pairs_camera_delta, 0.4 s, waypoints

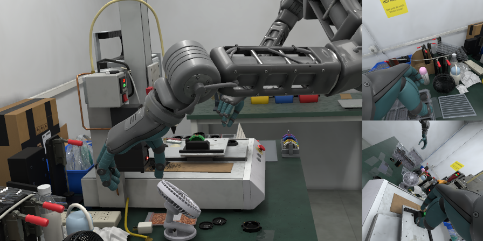R 162 11 1516, -30 94 19, -59 -3 -81, 11, tips 15 28 124, 16 66 125, 6 43 74, -10 40 67. L -77 92 748, 7 84 54, 100 -7 -1, 60, tips 15 -9 125, 21 -84 125, 5 -84 125, -13 -85 122. Base. Camera 629, -7 -97 -24

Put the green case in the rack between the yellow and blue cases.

R: position x=-107 y=+13 z=-6 rotation rx=+7.4 ry=-24.4 rz=-10.6 thumb thumb_x=+0 thumb_y=+0 thumb_z=+0 index index_x=+0 index_y=+0 index_z=+0 middle middle_x=+0 middle_y=+0 middle_z=+0 ring ring_x=+0 ring_y=+0 ring_z=+0 | L: position x=+0 y=+0 z=+0 rotation rx=+0.0 ry=+0.0 rz=+0.1 grip=+1 thumb thumb_x=+0 thumb_y=+0 thumb_z=+0 index index_x=+0 index_y=+0 index_z=+0 middle middle_x=+0 middle_y=+0 middle_z=+0 ring ring_x=+0 ring_y=+0 ring_z=+0
